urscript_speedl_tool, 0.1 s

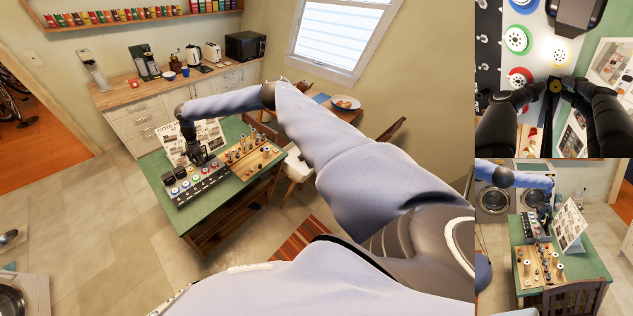R -247 785 641, 0 100 0, -77 0 63, 26, tips 0 -25 177, 15 24 178, -15 24 178. Base. Head -17 49. Camera 1717, 1 76 65, 100 -1 0

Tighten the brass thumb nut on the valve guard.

speedl(in_tool([-0.004, 0.005, -0.002, -0.02, 0.02, -1.67]), a=5)
rq_move(209)
set_thumb([0.000, 0.000, 0.000])
set_index([0.000, 0.000, 0.000])
set_middle([0.000, 0.000, 0.000])
set_base([0.000, 0.000, 0.00])
set_head([0.00, 0.00])
